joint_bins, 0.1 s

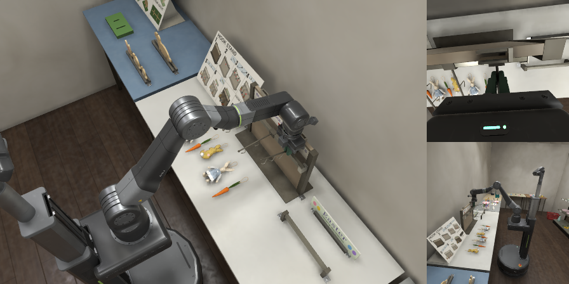R joints 3 51 51 0 76 -3, 709 -97 290, 4 0 -100, 0 -100 0, 5. Torso joints 505. Base. Camera 141 -625 1456, 24 51 -83, 87 -49 -4

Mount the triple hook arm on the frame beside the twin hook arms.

128 129 129 128 126 128 0 128 128 128 128
